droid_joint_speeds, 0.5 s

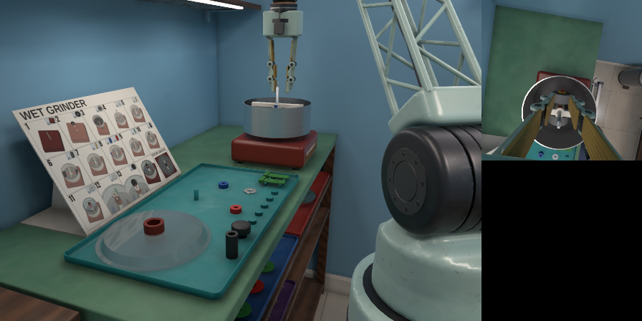R joints 59 36 76 0 66 -151, 480 -756 249, 1 -2 -100, -100 -3 -1, 38. Torso joints 23. Base. Camera 119 536 408, 35 -88 -31, -93 -37 0

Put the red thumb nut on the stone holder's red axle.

[-0.08, -0.22, 0.33, -0.03, -0.16, 0.10, 0.78, 0.000, 0.000, 0.000, 0.000]
